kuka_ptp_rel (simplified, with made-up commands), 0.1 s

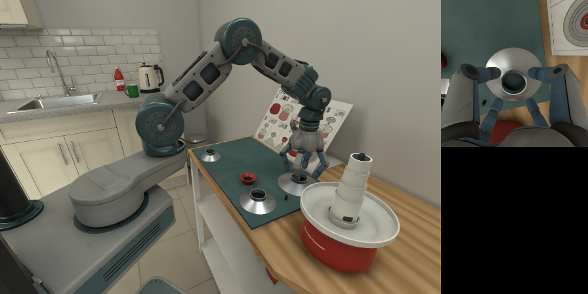R joints 8 37 43 86 0 52 51, 542 -342 67, 0 0 -100, -11 -99 0, 75, tips 0 -47 157, 47 0 157, 0 47 157, -47 0 157. Torso joints 578. Base. Camera -130 -404 468, 78 45 -44, 49 -87 -3

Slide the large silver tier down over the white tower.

PTP_REL {A1 0.00, A2 0.02, A3 0.61, A4 0.16, A5 -0.01, A6 -0.79, A7 -0.01}
GRIP(64.3)
SET_thumb({thumb_x 0.0, thumb_y -3.6, thumb_z -0.2})
SET_index({index_x 5.4, index_y 0.0, index_z 0.8})
SET_middle({middle_x 0.0, middle_y 5.5, middle_z 0.8})
SET_ring({ring_x -5.5, ring_y 0.0, ring_z 0.9})
